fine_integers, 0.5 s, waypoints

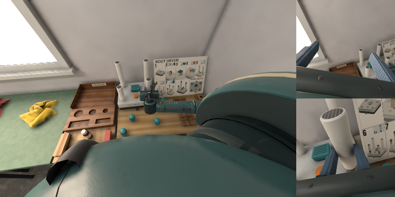R 496 -293 947, 82 -47 -34, -50 -87 1, 34. L 424 144 1418, 80 -57 -18, -59 -71 -38, 110. Base. Head -32 50. Camera 95 -40 1418, 54 -33 -77, -52 -85 0
49637,-29339,94682,22739,-6005,15932,3425,42362,14422,141813,20189,-11230,19161,11000,0,0,0,-5521,8797

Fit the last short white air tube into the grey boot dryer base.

49625,-29312,93355,22740,-6002,15940,2525,42364,14431,141815,20189,-11229,19162,11000,0,1,1,-5521,8797
